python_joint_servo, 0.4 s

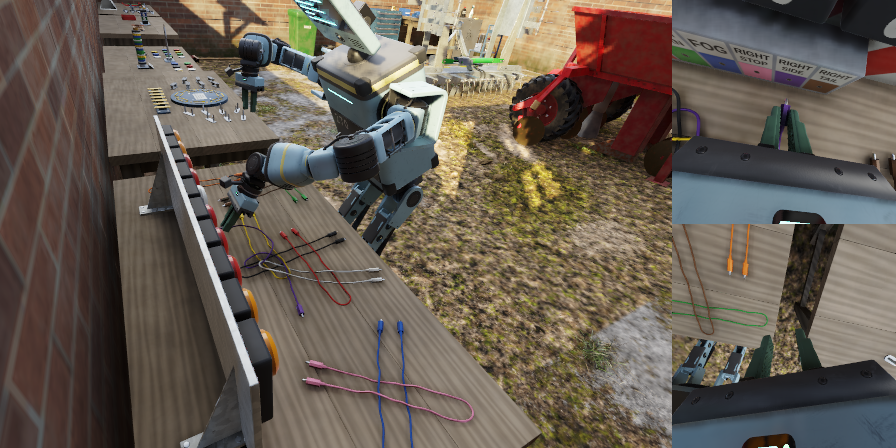R joints 128 75 -88 131 -81 95 -148, 377 -324 226, 8 2 -100, 42 -91 1, 32. L joints 114 35 -111 99 -131 58 -99, 612 176 47, 56 -1 -83, -1 -100 0, 12. Torso joints 421. Base. Camera 792 1070 686, -44 -70 -57, -88 48 9
right.servo_j([2.235, 1.310, -1.535, 2.284, -1.412, 1.665, -2.587])
right.gripper.move(0.032)
left.servo_j([1.986, 0.615, -1.945, 1.722, -2.287, 1.006, -1.725])
left.gripper.move(0.012)
torso.move(0.421)
base.move(0.000, 0.000, 0.000)

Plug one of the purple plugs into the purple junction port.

left.servo_j([1.968, 0.594, -1.945, 1.665, -2.285, 0.976, -1.746])
left.gripper.move(0.000)
